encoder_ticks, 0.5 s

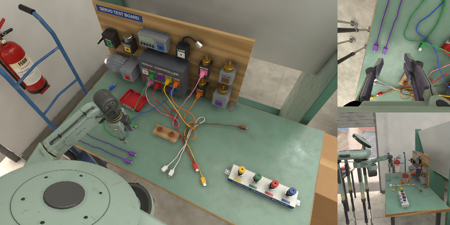R joints -109 99 68 126 -114 -98 45, 491 232 126, 4 -7 -100, 92 39 1, 52. Torso joints 598. Base. Camera 164 -209 1008, 48 30 -83, 45 -89 -6
812,3174,2824,3482,756,929,2564,52,598,0,0,2048

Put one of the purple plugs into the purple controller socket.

690,3087,2863,3618,803,917,2809,52,597,0,0,2048
